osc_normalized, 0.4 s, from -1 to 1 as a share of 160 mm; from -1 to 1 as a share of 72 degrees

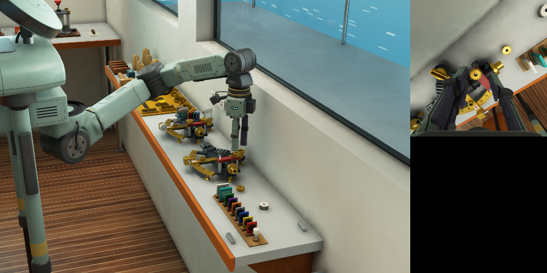R 694 -189 120, 0 0 -100, -69 -72 0, 37. Base. Camera -29 -1547 776, 38 84 -38, 91 -41 1

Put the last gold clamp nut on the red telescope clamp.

[-0.053, -0.151, -0.003, 0.001, 0.001, 0.537, 0.38, 0.000, 0.000, 0.000]
